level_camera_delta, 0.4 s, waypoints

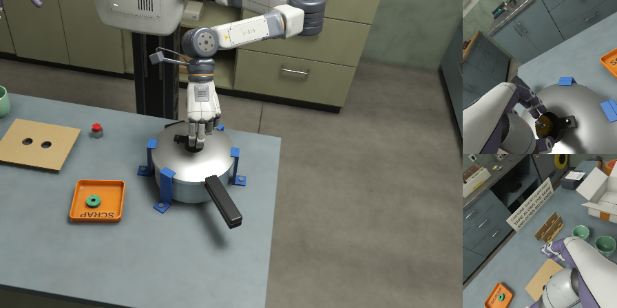R -449 622 1005, 50 58 -65, -87 33 -37, 96, tips 15 -12 123, 21 106 124, 4 106 125, -13 107 122, -28 104 102. L -13 821 845, -1 100 0, -15 0 99, 37, tips 15 -21 125, 23 -72 125, 7 -72 126, -10 -40 66, -22 -40 59. Camera 1777, 7 72 69, 100 -9 0

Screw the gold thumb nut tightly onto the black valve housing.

R500501500500500500500 L500500500500394500499t501500500i500500500m500500500r500500500l500500499
